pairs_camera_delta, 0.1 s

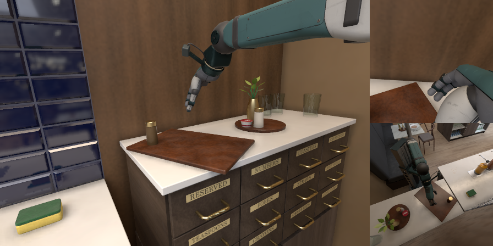R 14 -57 646, -36 90 23, -1 -25 97, 62, tips 15 8 124, 21 85 125, 4 85 125. Camera 228, -5 -97 -24

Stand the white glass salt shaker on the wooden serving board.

position x=+57 y=-10 z=+9 rotation rx=+0.8 ry=+6.6 rz=+4.3 grip=+1 thumb thumb_x=+0 thumb_y=+0 thumb_z=+0 index index_x=+0 index_y=+1 index_z=+0 middle middle_x=+0 middle_y=+0 middle_z=+0
